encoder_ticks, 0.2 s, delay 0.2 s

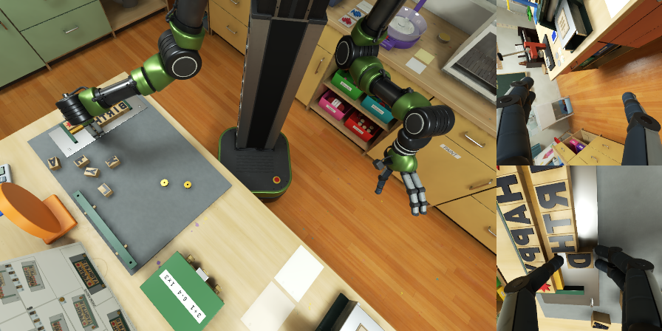R joints 69 12 64 -49 -64 -95, 167 -700 37, -9 -8 -99, 72 68 -12, 46, tips 0 -32 145, 12 31 147, -12 31 147. L joints 10 -12 124 0 -100 -1, 495 294 251, 77 14 -62, -61 -9 -78, 126, tips 0 75 145, 12 -74 147, -12 -74 147. Torso joints 765. Base. Camera 679 -203 869, -41 10 -91, 2 99 10
2834,2188,2776,1495,1316,968,46,0,-32,145,12,31,147,-12,31,147,2163,1909,3460,2043,909,2039,126,0,75,145,12,-74,147,-12,-74,147,765,0,0,2048

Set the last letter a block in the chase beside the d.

2808,2178,2762,1363,1322,1055,46,0,-32,145,12,31,147,-12,31,147,2163,1908,3461,2043,909,2039,126,0,75,145,12,-74,147,-12,-74,147,766,0,0,2048
